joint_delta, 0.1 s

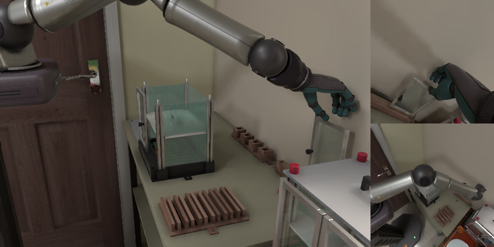R joints 28 73 -17 44 -90 -36 88, 781 -349 251, 38 0 -93, 93 0 38, 18, tips 13 43 123, 21 76 125, 4 76 125, -12 77 122, -28 89 109. Torso joints 838. Base. Camera 242 -944 506, 27 90 -35, 96 -29 -1

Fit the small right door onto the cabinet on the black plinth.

R500505502497503502496499t500499500i500500500m500500500r500500500l500500500
